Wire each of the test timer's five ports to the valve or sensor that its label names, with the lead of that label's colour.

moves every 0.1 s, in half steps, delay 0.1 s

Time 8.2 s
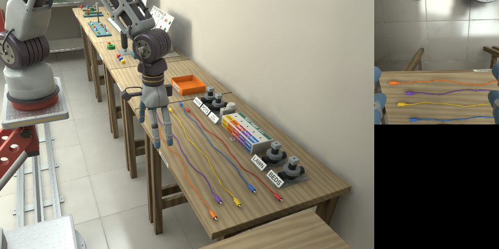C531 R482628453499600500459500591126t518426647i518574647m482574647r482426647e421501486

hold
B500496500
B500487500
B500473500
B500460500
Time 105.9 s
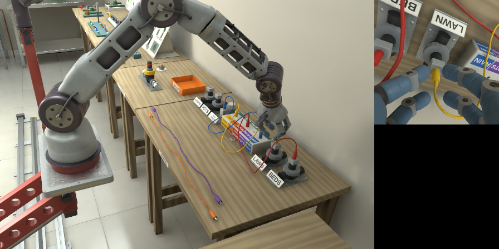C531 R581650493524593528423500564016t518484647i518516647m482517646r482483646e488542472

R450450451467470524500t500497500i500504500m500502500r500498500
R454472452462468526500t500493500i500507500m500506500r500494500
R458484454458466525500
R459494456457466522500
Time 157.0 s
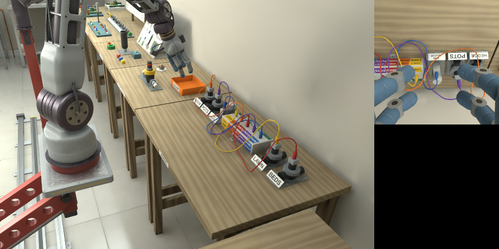C531 R500622560536592516459500591050t518467647i518533646m482533646r482467647e428515487

R500500500
hold
hold
hold
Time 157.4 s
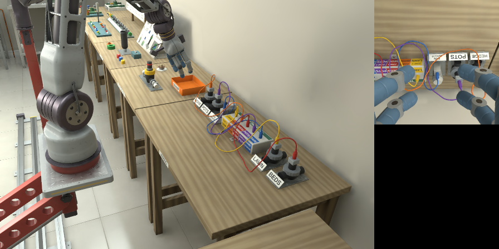C531 R500622560536592516459500591050t518467647i518533646m482533646r482467647e428515487

hold
hold
hold
hold
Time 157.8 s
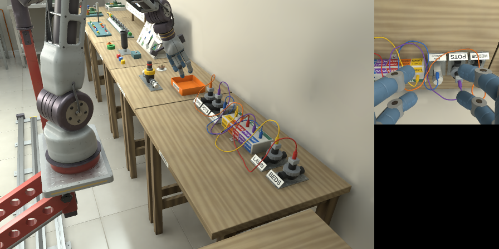C531 R500622560536592516459500591050t518467647i518533646m482533646r482467647e428515487

done
